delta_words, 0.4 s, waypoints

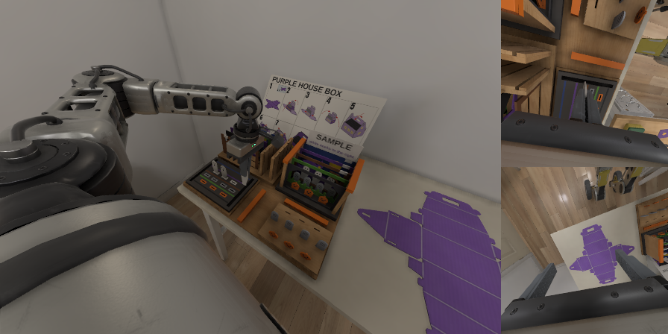R 437 56 -77, 0 100 0, -73 0 68, 110. L -17 375 356, -6 99 -9, -59 -11 -80, 2. Base. Head 43 45. Camera 483, 0 71 71, 100 0 0

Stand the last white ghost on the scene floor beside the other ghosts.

R right 0 L left 39 down 17 away 28 tipaway 0 close 2 B500500500
